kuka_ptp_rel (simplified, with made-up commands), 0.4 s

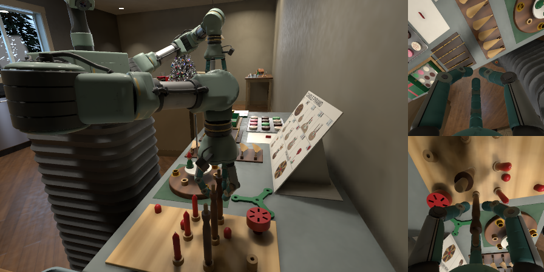R joints 90 40 -95 94 -123 102 62, 531 -225 102, 0 0 -100, -77 64 0, 27, tips 0 -22 147, 19 10 147, -19 11 147. L joints 126 55 -103 108 -108 124 -80, 423 296 322, 0 0 -100, -1 -100 0, 14, tips 0 15 147, 13 -8 147, -13 -8 147. Torso joints 384. Base. Camera 614 -660 401, -24 91 -33, 97 24 -4

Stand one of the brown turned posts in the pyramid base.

R: GRIP(10.3)
R: SET_thumb({thumb_x 0.0, thumb_y 6.6, thumb_z 0.0})
R: SET_index({index_x -6.0, index_y -3.5, index_z 0.2})
R: SET_middle({middle_x 6.0, middle_y -3.6, middle_z 0.2})
